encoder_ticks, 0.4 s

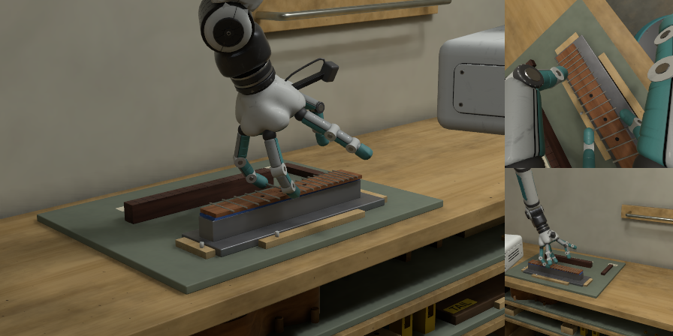R joints 0 44 110 -44 44 -38, 517 -121 100, -13 -48 -87, 23 84 -50, 101, tips 0 -58 147, 113 -37 129, 34 48 147, -34 47 147, -113 -37 129. Torso joints 871. Base. Camera -119 904 415, 55 -79 -26, -82 -57 -2
2050,2549,3295,1548,2548,1616,101,0,-58,147,113,-37,129,34,48,147,-34,47,147,-113,-37,129,871,0,0,2048

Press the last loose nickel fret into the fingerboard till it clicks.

2045,2558,3293,1542,2543,1623,100,0,-58,147,113,-36,129,34,47,146,-33,47,147,-113,-37,129,871,0,0,2048
